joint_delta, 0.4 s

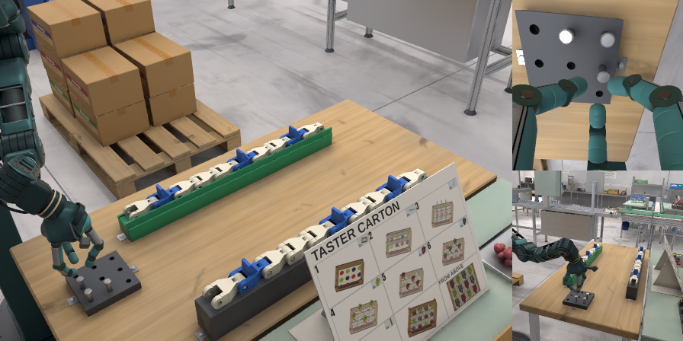R joints 105 61 55 40 -103 113, -11 -581 94, -1 -2 -100, -91 42 0, 25, tips 0 -21 152, 18 10 153, -18 11 153. Torso joints 589. Base. Camera -152 -1472 921, 46 66 -59, 80 -60 -4

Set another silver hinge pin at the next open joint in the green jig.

R509527431501523484501t500499500i501500500m500500500 B500500500
